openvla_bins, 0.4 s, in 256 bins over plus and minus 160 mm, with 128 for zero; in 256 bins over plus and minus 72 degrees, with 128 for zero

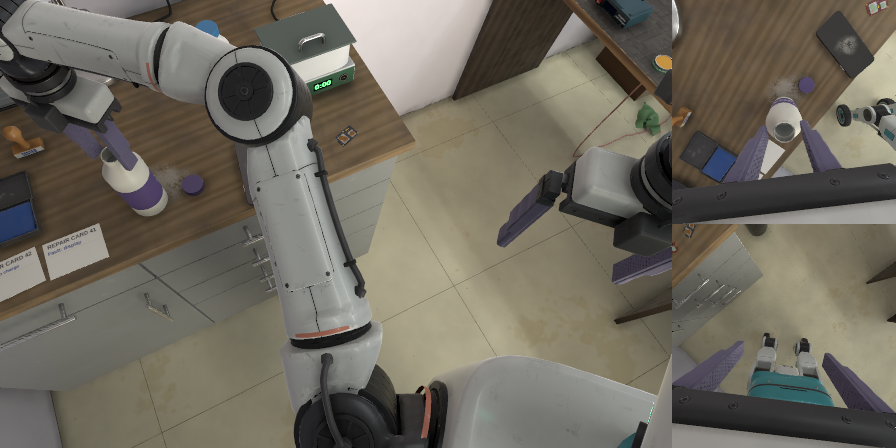R 271 34 509, -3 39 92, 95 31 -10, 128. L -360 -110 686, -3 39 92, 95 31 -10, 52. Camera 765, 3 -39 -92

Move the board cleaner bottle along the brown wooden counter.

128 128 128 128 128 128 255 128 128 128 128 128 128 55
